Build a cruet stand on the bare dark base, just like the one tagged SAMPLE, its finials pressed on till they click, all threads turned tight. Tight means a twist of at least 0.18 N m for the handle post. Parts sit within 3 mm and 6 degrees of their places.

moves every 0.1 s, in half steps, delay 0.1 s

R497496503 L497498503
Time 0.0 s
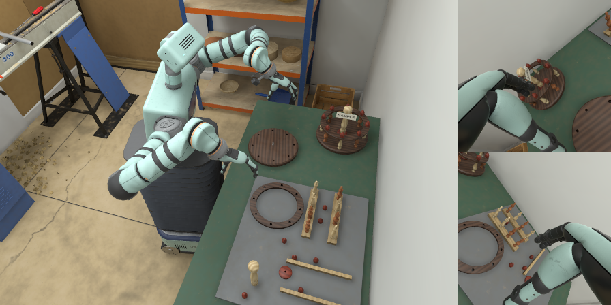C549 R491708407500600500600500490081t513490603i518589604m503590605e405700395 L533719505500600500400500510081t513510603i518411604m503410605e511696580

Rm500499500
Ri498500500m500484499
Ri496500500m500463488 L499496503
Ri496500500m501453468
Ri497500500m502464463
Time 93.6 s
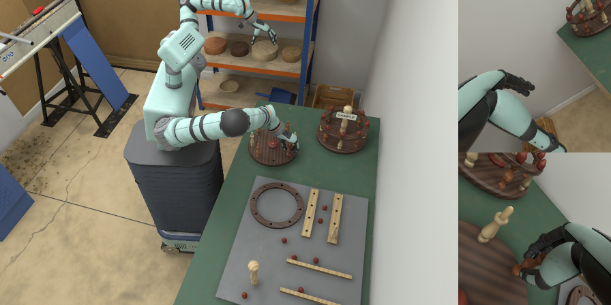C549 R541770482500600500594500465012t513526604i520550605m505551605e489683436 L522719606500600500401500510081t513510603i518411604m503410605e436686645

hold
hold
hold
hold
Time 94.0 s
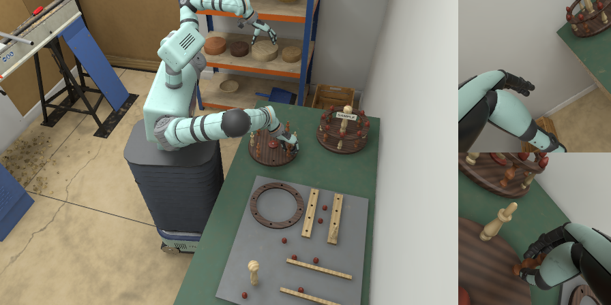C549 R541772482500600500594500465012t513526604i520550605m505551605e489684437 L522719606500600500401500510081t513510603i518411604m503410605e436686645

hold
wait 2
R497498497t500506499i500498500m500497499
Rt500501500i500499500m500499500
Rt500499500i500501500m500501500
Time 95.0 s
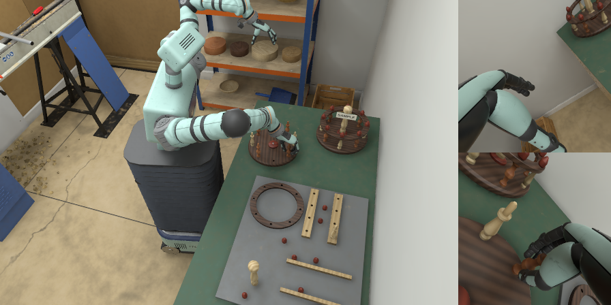C549 R541772482500600500594500465018t512523604i520553605m505554605e489684436 L522719606500600500401500510081t513510603i518411604m503410605e436686645

Rt500498500i500504500m500504500
Rt500499500i500504500
Rt500499500m500502500
R497484499
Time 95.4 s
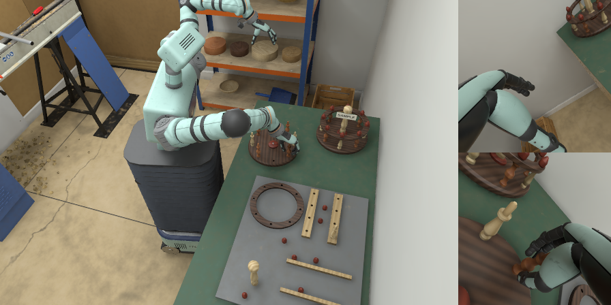C549 R541772482500600500594500465024t512521604i520558605m505558605e489684436 L522719606500600500401500510081t513510603i518411604m503410605e436686645

R497462499
R497442499
R498426496
R503424477500504500500
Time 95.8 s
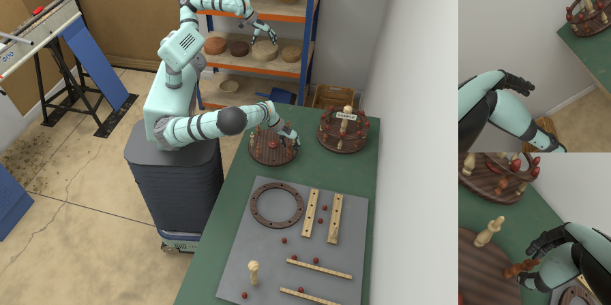C549 R541760482500600500594500465025t512521604i520558605m505558605e485678435 L522719606500600500401500510081t513510603i518411604m503410605e436686645

R513436443500510500500
R522454413500512500500
R526472398500512500500
R528482392500514500500e474514454
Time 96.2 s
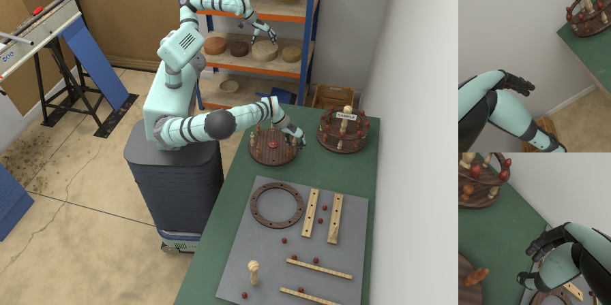C549 R545750466500600500590500457025t512521604i520558605m505558605e477677424 L522719606500600500401500510081t513510603i518411604m503410605e436686646

R528490391498514501500e477514460
R526492391497514499500e480518463
R527494393499514498500e483522466
R527494393499514498500e488522472
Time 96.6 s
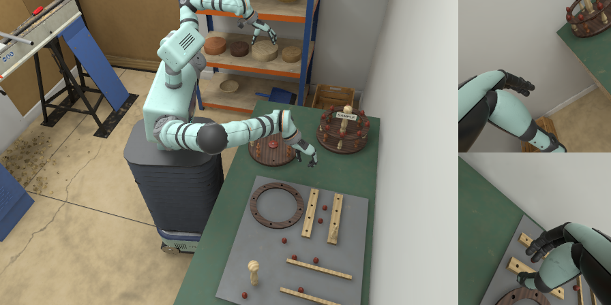C549 R552749442500600500586500448025t512521604i520558605m505558605e472681415 L522719606500600500401500510081t513510603i518411604m503410605e436686645

R527494393499514498500
R528494392499514498500
R528494392499514498500
R527496393498514501500
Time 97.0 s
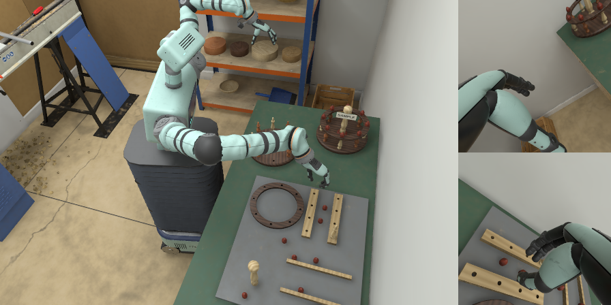C549 R558748421500600500580500440025t512521604i520558605m505558605e470685411 L522719606500600500401500510081t513510603i518411604m503410605e436686646

R527500393498514501500
R527504395499512498500
R526510398498510496500
R522520413
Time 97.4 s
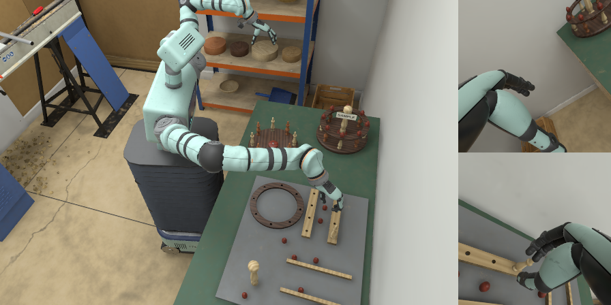C549 R565750395500600500574501432025t512520604i520558605m505558605e474693409 L522719606500600500401500510081t513510603i518411604m503410605e436686646

R516530439499502498500e527532508
R509526466
R504510490
hold
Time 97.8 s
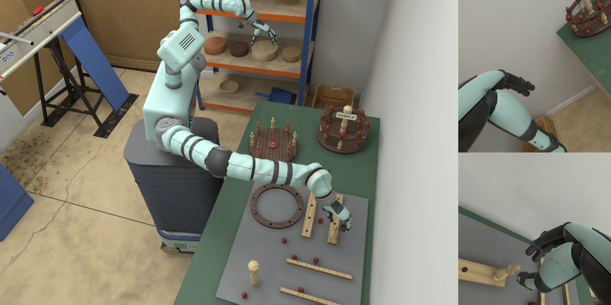C549 R568755386500600500573500432025t512520604i520558605m505558605e477698410 L522719605500600500401500510081t513510603i518411604m503410605e435686645

hold
hold
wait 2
R499496503
hold
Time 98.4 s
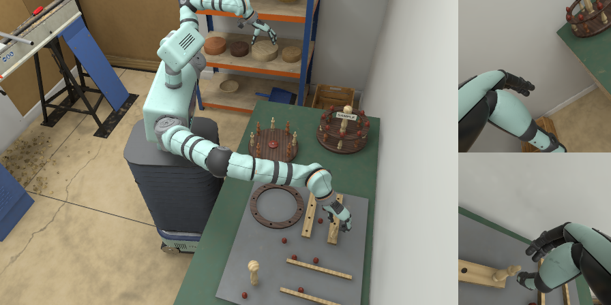C549 R568755386500600500573500432025t512520604i520558605m505558605e477698410 L522719605500600500401500510081t513510603i518411604m503410605e436686646

hold
hold
R497518503
R497540503498500501500
R496554502
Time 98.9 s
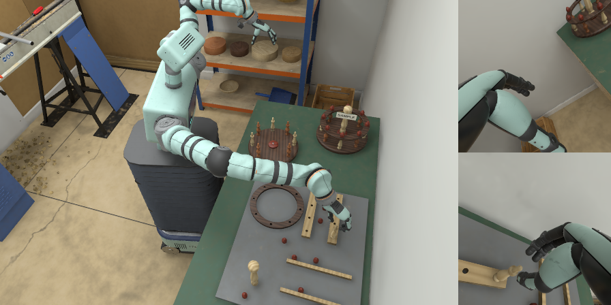C549 R568758387500600500573500432025t512520604i520558605m505558605e478700410 L522719606500600500401500510081t513510603i518411604m503410605e435686646

R496562502
R496558502
R498546501
R498524501
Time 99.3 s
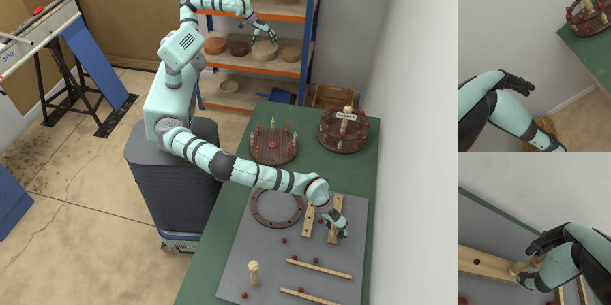C549 R568771387500600499573500432025t512520604i520558605m505558605e480705410 L522719605500600500401500510081t513510603i518411604m503410605e435686645

R496506502
hold
Rt500502501i500498500m500497500
Rt500504501i500495500m500495500
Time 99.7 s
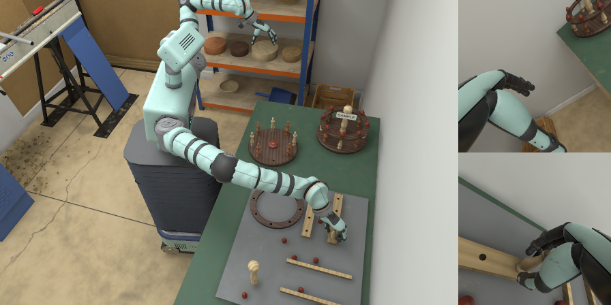C549 R568773387500600499573500432025t512520604i520558605m505558605e480706410 L522719605500600500401500510081t513510603i518411604m503410605e435686645

Rm500495500
Rt500505500i500495500m500495500
Rt501503499i500499500m500499499
Rt501508498i499497499m500496499
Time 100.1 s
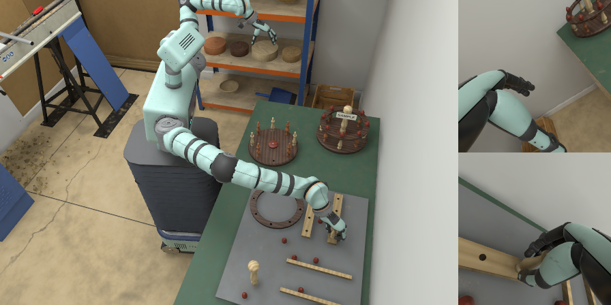C549 R568773387500600499573500432016t512524605i520553605m505553605e480706410 L522719605500600500401500510081t513510603i518411604m503410605e435686646

Rt501512497i499495499m500495498
Rt501513496i499493498m500493498
hold
R498490501t500512496i499493498m499493497
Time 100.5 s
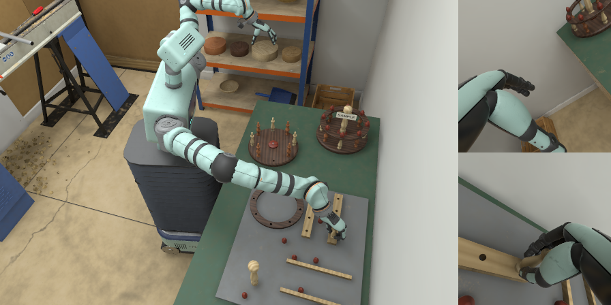C549 R568773387500600499573500432011t513528604i520552605m506552605e480706410 L522719605500600500401500510081t513510603i518411604m503410605e435686645

R498484501
R497478499
R496472500
R496468502
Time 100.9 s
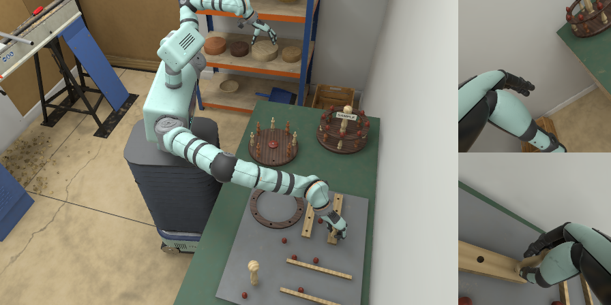C549 R568770387500600499573500432011t512528604i520551605m505551605e479704410 L522719605500600500401500510081t513510603i518411604m503410605e435686645

R498468501
R497478499
hold
hold
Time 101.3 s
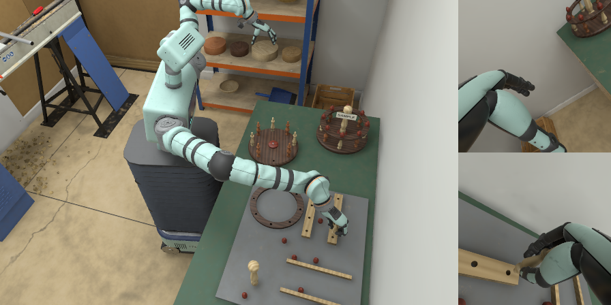C549 R568765387500600499573500432011t512528604i520551605m505551605e478702410 L522719606500600500401500510081t513510603i518411604m503410605e435686646

hold
R494482511
R487470525e491472504
R475468550500498500500
